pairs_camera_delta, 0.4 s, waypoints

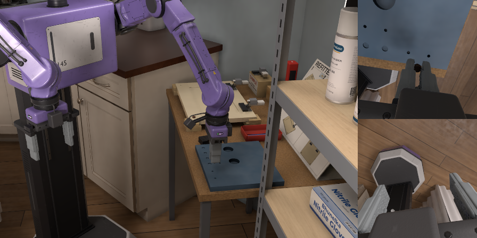R -337 76 1130, -1 90 44, -68 32 -66, 94. L 112 119 1321, 0 90 44, 14 43 -89, 11. Base. Camera 1548, 1 -90 -44

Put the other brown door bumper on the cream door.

R: position x=+0 y=+0 z=+0 rotation rx=-0.1 ry=+0.0 rz=+0.0 | L: position x=-16 y=-97 z=+134 rotation rx=+0.3 ry=-0.2 rz=+0.3 grip=-3 | base forward=+0 left=+0 turn_left=+0.0
